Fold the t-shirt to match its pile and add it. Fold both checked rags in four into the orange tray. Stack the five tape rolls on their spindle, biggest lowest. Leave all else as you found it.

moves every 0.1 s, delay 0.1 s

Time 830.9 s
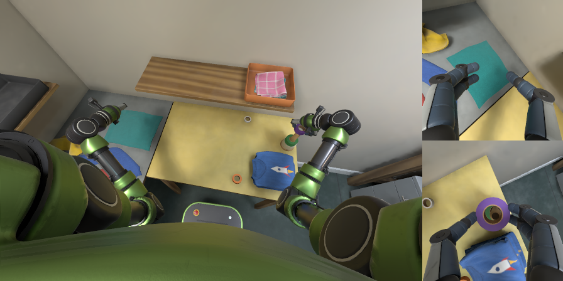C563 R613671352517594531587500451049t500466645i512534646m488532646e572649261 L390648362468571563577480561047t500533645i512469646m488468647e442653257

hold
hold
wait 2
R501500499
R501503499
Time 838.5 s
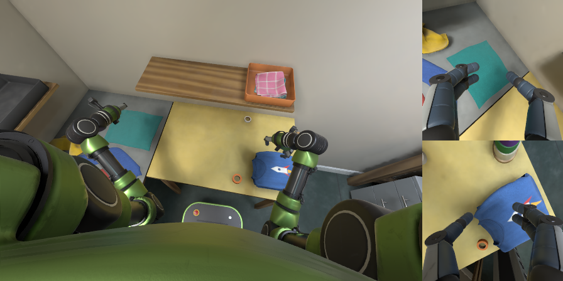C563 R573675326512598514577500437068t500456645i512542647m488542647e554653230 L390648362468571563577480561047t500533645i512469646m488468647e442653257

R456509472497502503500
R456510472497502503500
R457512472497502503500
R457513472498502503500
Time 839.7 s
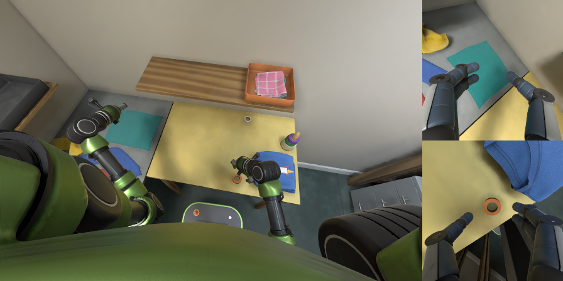C563 R535695302505600505573500432068t500456645i512542647m488542647e564646203 L390648362468571563577480561047t500533645i512469646m488468647e442653257

R495522495
R498513498
hold
R500502499500500500500
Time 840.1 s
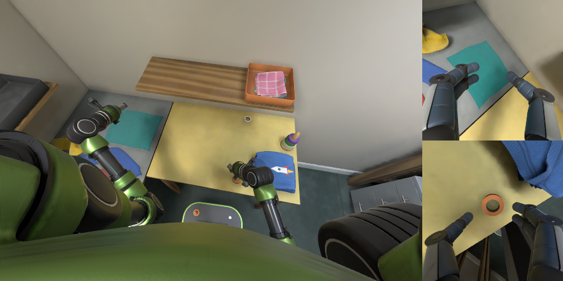C563 R534700301505600505573500432068t500456645i512542647m488542647e565646202 L390648362468571563577480561047t500533645i512469646m488468647e442653257

hold
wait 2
R500501499
R500503499
R500506499
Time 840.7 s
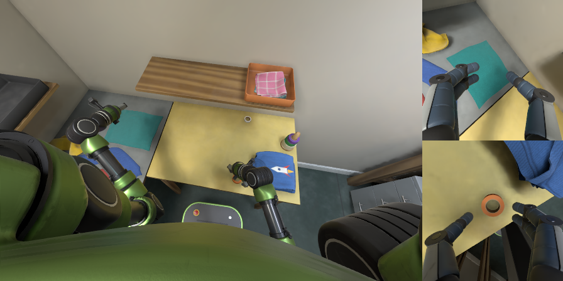C563 R534701301505600505573500431068t500456645i512542647m488542647e565646202 L390648362468571563577480561047t500533645i512469646m488468647e442653257

R500509499t500501500i500499500m500499500
R500511500
R500513500
R501515500
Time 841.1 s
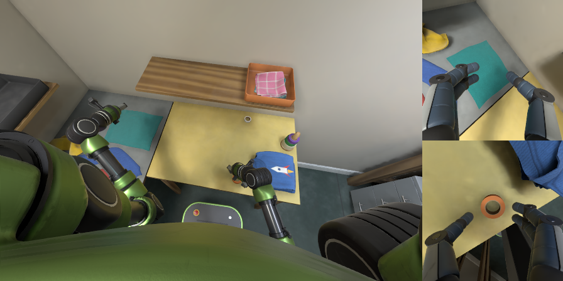C563 R534704301505600505573500431067t500457645i512542647m488542647e565646202 L390648362468571563577480561047t500533645i512469646m488468647e442653257

R501515499
R501514499
R500512499t500501500i500499500m500499500
R500509499
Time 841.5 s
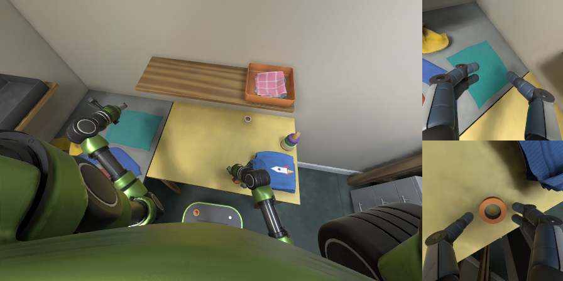C563 R534709301505600505573500431067t500457645i512541647m488541647e565646202 L390648362468571563577480561047t500533645i512469646m488468647e442653257

R500507499
hold
hold
hold
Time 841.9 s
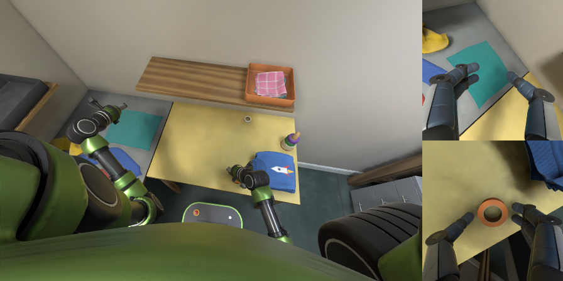C563 R534711301505600505573500431066t500458645i512541647m488541647e565646203 L390648362468571563577480561047t500533645i512469646m488468647e442653257

Rt500504500i500496500m500496500
Rt500505500i500495500m500495500
Rt500505500i500495500
Rt500505500i500495500m500495500
Rt500505500i500495500m500495500
Rt500505500i500495500m500495500
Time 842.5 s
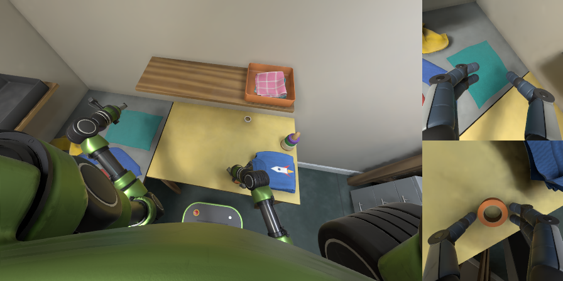C563 R534711301505600505573500431055t500464645i512535647m488537647e565646203 L390648362468571563577480561047t500533645i512469646m488468647e442653257

Rt500505500i500495500m500495500
Rt500505500i500495500m500495500
Rt500502500i500499500m500495500
Rt500499500m500495500
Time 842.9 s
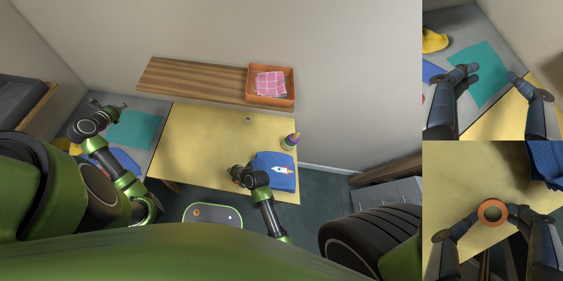C563 R534711301505600505573500431046t500468646i512532647m488532647e565646203 L390648362468571563577480561047t500533645i512469646m488468647e442653257

Rt500499500m500495500
Rm500495500
Rm500495500
Rt500503500i500498500m500498500
Rt500508498i500494499m500495499
Rt500513497i500490498m500492498
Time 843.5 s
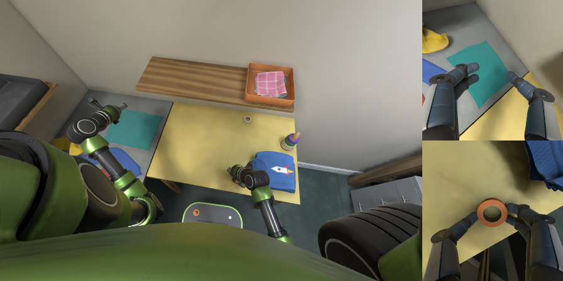C563 R534711301505600505573500431045t500468646i512531647m488528647e565646203 L390648362468571563577480561047t500533645i512469646m488468647e442653257

Rt500514496i500489497m500490497
Ri500488498m500489497
Rt500513497m500489497
hold
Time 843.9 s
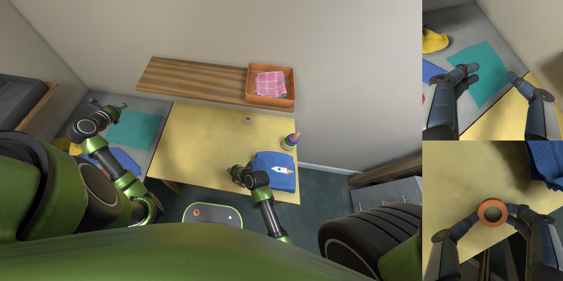C563 R534711301505600505573500431042t500470645i512530647m488528646e565646203 L390648362468571563577480561047t500533645i512469646m488468647e442653257

hold
R500495500
R499490500
R499481500
R499472500500501500500
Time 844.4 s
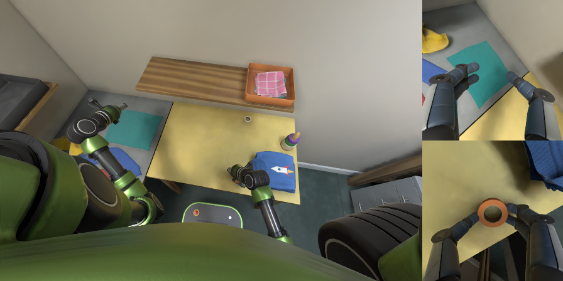C563 R534709301505600505573500432042t500470645i512530647m488528646e565646203 L390648362468571563577480561047t500533645i512469646m488468647e442653257

R501464501
R503457503
R508455506
R514455509
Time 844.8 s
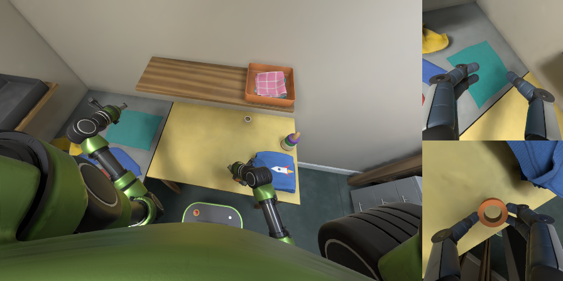C563 R534696302505600505572500431042t500470645i512530647m488528646e564646203 L390648362468571563577480561047t500533645i512469646m488468647e442653257

R521459513
R527464516500501500500
R533470518
R537476519500502500500
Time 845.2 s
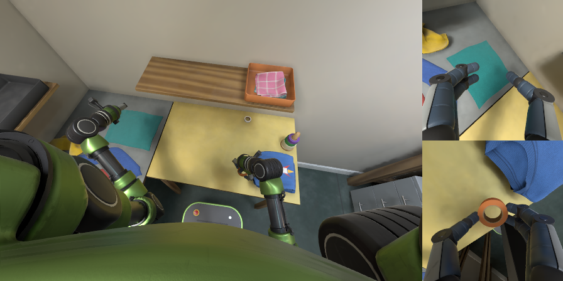C563 R542684307505600505572500430042t500470645i512530647m488528646e558648208 L390648362468571563577480561047t500533645i512469646m488468647e442653257

R540480520
R542484520500502500500
R543486520
R544487520500502499500
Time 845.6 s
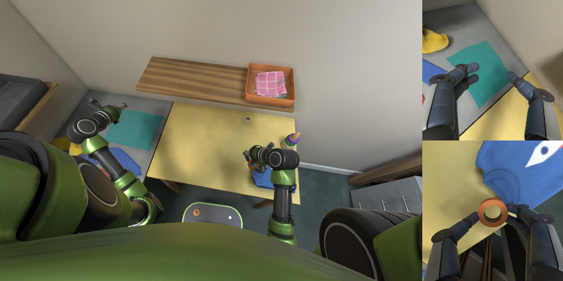C563 R553679313504600505571501429042t500470645i512530647m488528646e553651218 L390648362468571563577480561047t500533645i512469646m488468647e442653257

R544488520
R544489520500502499500
R544490520
R544491521500502500500
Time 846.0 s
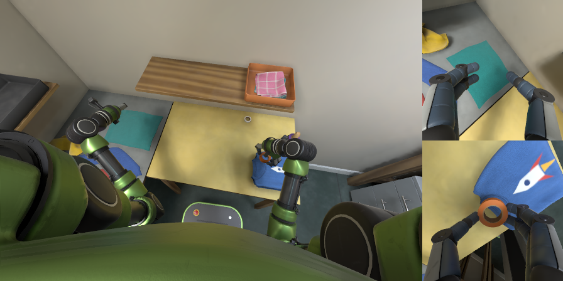C563 R567675319505600505569500428042t500470645i512530647m488528646e553653229 L390648362468571563577480561047t500533645i512469646m488468647e442653257

R544493521500502500500
R544494521500502500500
R544494520500502499500
R544494520500502499500
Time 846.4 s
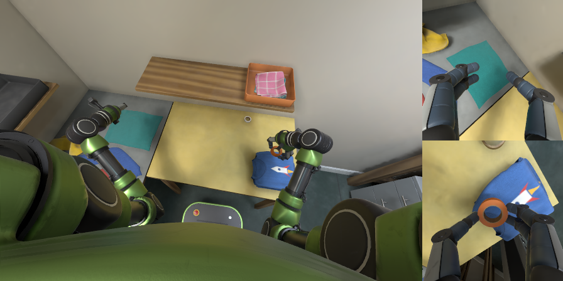C563 R581673326504600505568501426042t500470645i512530647m488528646e558653241 L390648362468571563577480561047t500533645i512469646m488468647e442653257

R544495520500502499500
R544496521500502500500
R543496523500502500500
R541497526500502500500
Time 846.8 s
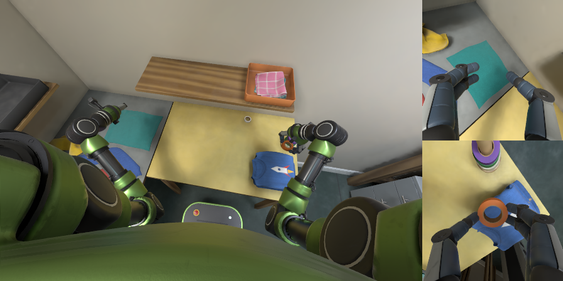C563 R595672333505600504566500425042t500470645i512530647m488528646e565651252 L390648362468571563577480561047t500533645i512469646m488468647e442653257

R538498529
R536499531
R531500531501501499500
R525501529
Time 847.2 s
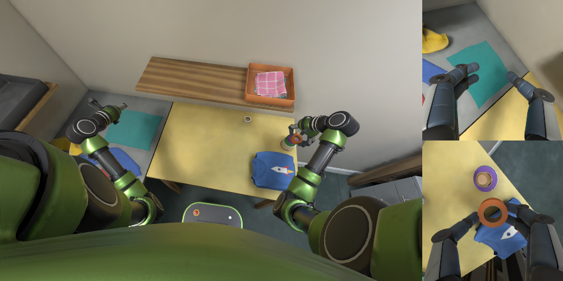C563 R609673347504600504565500424042t500470645i512530647m488528646e574649267 L392649368469571563578480560047t500533645i512469646m488468647e443654263

R517502523
R510502517
R505501510
hold
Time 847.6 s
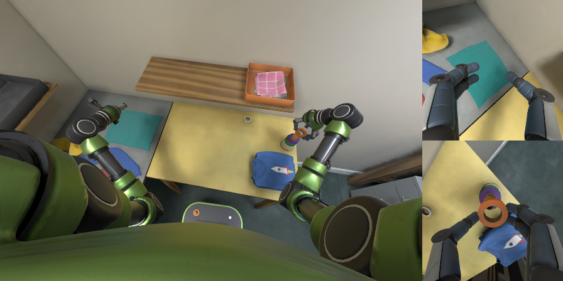C563 R615674355505600504564500423042t500470645i512530647m488528646e578647272 L392649368469571563578480560047t500533645i512469646m488468647e443654262

hold
hold
hold
R499500500
R498502500
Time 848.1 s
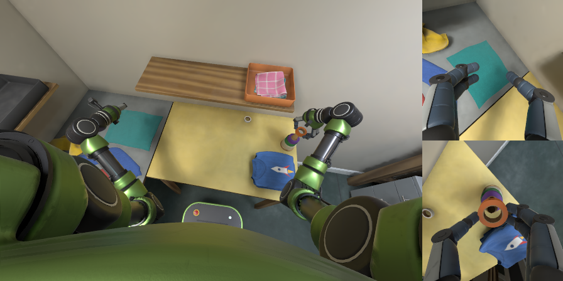C563 R615674356505600505564500423042t500470645i512530647m488528646e578647272 L392649368469571563578480560047t500533645i512469646m488468647e443654263

R498504501
R499506500
R499507500
R500507499
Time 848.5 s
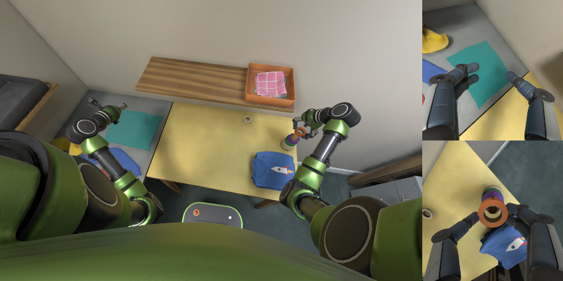C563 R615675356505600505564500423042t500470645i512530647m488528646e577647272 L392649368469571563578480560047t500533645i512469646m488468647e443654262

R500507499
R500506499
R500506499
R500506499
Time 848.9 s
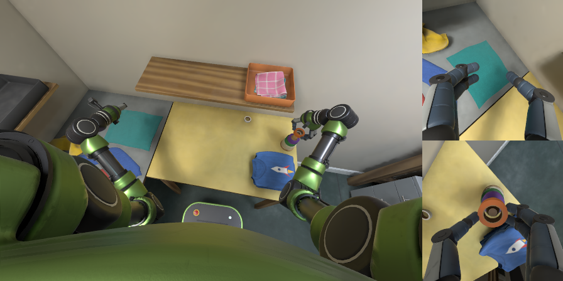C563 R615678356505600505564500423042t500470645i512530647m488528646e577647271 L392649368469571563578480560047t500533645i512469646m488468647e443654263

R500507499
R500507499
R499507499
R499507499t500512498i500488497
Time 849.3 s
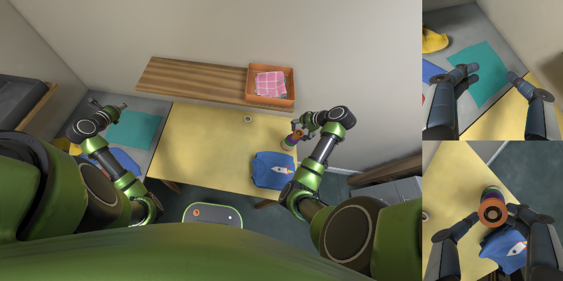C563 R615680356505600505564500423042t500470645i512530647m488528646e577648271 L392649368469571563578480560047t500533645i512469646m488468647e443654263

R499506499
R500506499
R500506499
R500507499
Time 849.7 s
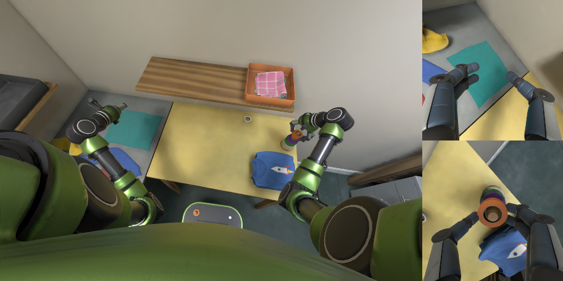C563 R615682356505600505564500423042t500469645i512530647m488527646e576648271 L392649368469571563578480560047t500533645i512469646m488468647e443654263

R500507499
R500507499
R500506499
R500506499
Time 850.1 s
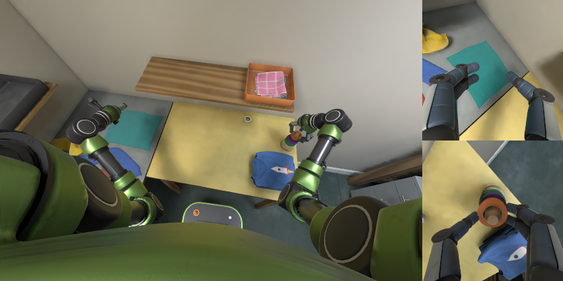C563 R615685356505600504564500423042t500469645i512530647m488527646e576648270 L392649368469571563578480560047t500533645i512469646m488468647e443654263

R500506499
R500507499
R500507499
R500507499
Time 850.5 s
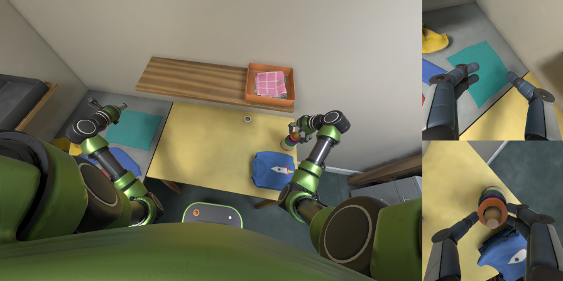C563 R615687356505600505564500423042t500469645i512530647m488527646e576648270 L392649368469571563578480560047t500533645i512469646m488468647e443654263

R500506499
hold
hold
hold
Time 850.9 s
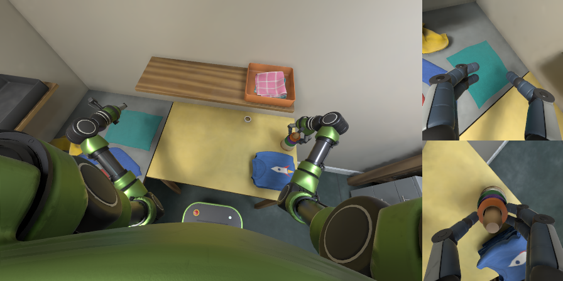C563 R615689356505600505564500423042t500469645i512530646m488527646e576648269 L392649368469571563578480560047t500533645i512469646m488468647e443654263

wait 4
Rt500509498i500493498m500493498
Rt500502500i500498500m500498500
Rt500499500i500501500m500501500
Rt500497500i500502500m500502500
Rt500497500i500503500m500504500
Rt500495500i500505500m500507500
R499500500t500492500i500508500m500511500
Rt500494500m500509500
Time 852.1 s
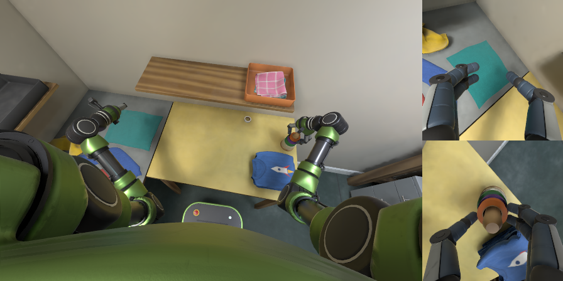C563 R615689356505600505564500423052t500464646i512534647m488532646e576648269 L392649368469571563578480560047t500533645i512469646m488468647e443654263

hold
R500499499
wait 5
R500499499
hold
hold
R500495499
